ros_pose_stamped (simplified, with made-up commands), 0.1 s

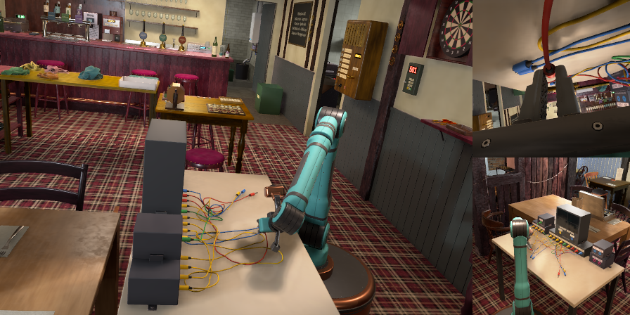R 470 303 46, -3 -79 -61, 100 -3 -1, 11. Camera 1056 1527 767, -32 -89 -32, -95 30 12
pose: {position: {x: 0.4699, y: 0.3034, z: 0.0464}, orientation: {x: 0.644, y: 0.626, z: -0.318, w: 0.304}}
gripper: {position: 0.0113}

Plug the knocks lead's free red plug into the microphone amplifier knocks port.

pose: {position: {x: 0.4878, y: 0.2372, z: 0.0740}, orientation: {x: 0.594, y: 0.694, z: -0.267, w: 0.309}}
gripper: {position: 0.0000}
